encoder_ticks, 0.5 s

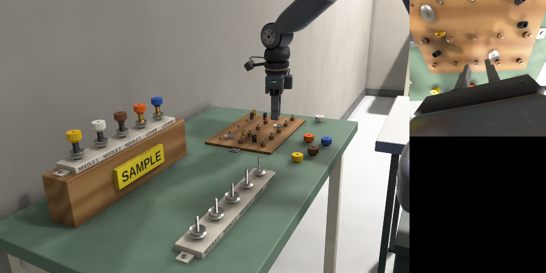R joints 14 44 84 0 52 -28, 525 -113 64, 0 0 -100, 24 -97 0, 35. Torso joints 529. Base. Camera 123 930 410, 50 -80 -35, -86 -51 -5
2205,2546,3005,2052,2638,1728,35,529,0,0,2048

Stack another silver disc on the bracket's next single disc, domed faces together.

2257,2592,2957,2045,2642,1655,35,529,0,0,2048
